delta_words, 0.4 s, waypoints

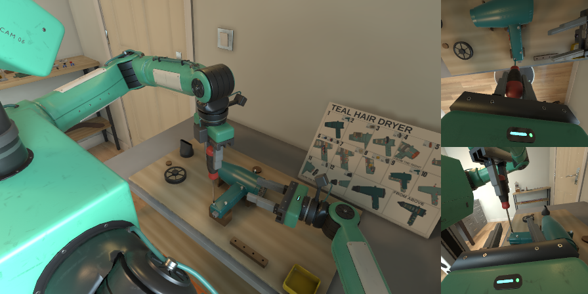R 103 474 472, -87 0 49, 49 1 87, 56. L -12 406 508, 0 100 0, 54 0 -84, 29. Base. Camera 651, 1 58 81, 100 -2 0

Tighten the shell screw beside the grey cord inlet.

R right 1 tipaway 0 L right 2 down 3 cw 41 close 29 B499501501
